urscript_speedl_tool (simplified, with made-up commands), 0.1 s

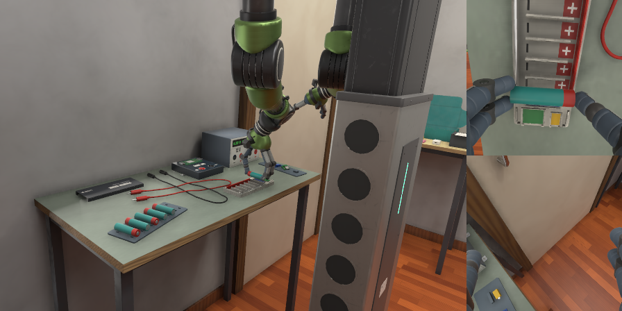R 314 187 1397, -12 65 75, 99 0 17, 126, tips 0 -75 146, 12 74 147, -12 74 147. L 97 358 1090, 0 100 -1, -75 0 66, 59, tips 0 38 145, 12 -38 146, -12 -39 146. Base. Camera 404, 1 27 96, 100 -5 0

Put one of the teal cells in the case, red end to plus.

right: speedl(in_tool([0.000, 0.000, 0.000, 0.00, 0.00, 0.00]), a=5)
right: rq_move(0)
right: set_thumb([0.000, 0.000, 0.000])
right: set_index([0.000, 0.000, 0.000])
right: set_middle([0.000, 0.000, 0.000])
left: speedl(in_tool([-0.003, 0.004, 0.024, 0.00, 0.01, -0.04]), a=5)
left: rq_move(165)
left: set_thumb([0.000, 0.000, 0.000])
left: set_index([0.000, 0.000, 0.000])
left: set_middle([0.000, 0.000, 0.000])
set_base([0.000, 0.000, 0.00])
